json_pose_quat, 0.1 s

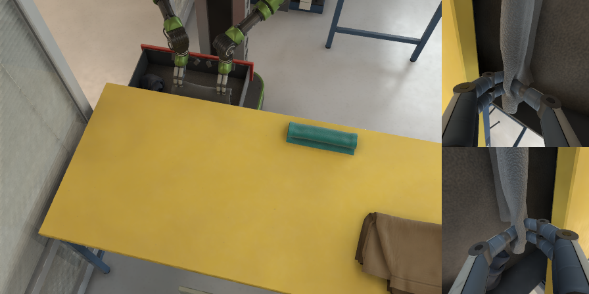R 310 -97 770, 56 0 -83, 83 0 56, 5, tips 0 -2 145, 12 20 146, -12 20 146. L 309 101 770, 56 0 -83, -83 0 -56, 2, tips 0 -1 143, 12 -20 146, -12 -20 146. Base. Camera 1394 412 2328, -45 -14 -88, -24 97 -3
{"right": {"position": [0.310, -0.097, 0.770], "rotation": [0.206, 0.675, 0.678, 0.208], "gripper": 0.005, "thumb": [0.000, -0.002, 0.145], "index": [0.012, 0.020, 0.146], "middle": [-0.012, 0.020, 0.146]}, "left": {"position": [0.309, 0.101, 0.770], "rotation": [0.207, -0.678, 0.674, -0.207], "gripper": 0.002, "thumb": [0.000, -0.001, 0.143], "index": [0.012, -0.020, 0.146], "middle": [-0.012, -0.020, 0.146]}, "base": [0.000, 0.000, 0.000]}

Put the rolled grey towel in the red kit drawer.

{"right": {"position": [0.298, -0.097, 0.764], "rotation": [0.200, 0.676, 0.680, 0.200], "gripper": 0.000, "thumb": [0.000, 0.012, 0.136], "index": [0.012, 0.010, 0.143], "middle": [-0.012, 0.010, 0.142]}, "left": {"position": [0.296, 0.101, 0.765], "rotation": [0.200, -0.680, 0.676, -0.201], "gripper": 0.000, "thumb": [0.000, -0.012, 0.137], "index": [0.012, -0.009, 0.142], "middle": [-0.012, -0.009, 0.143]}}
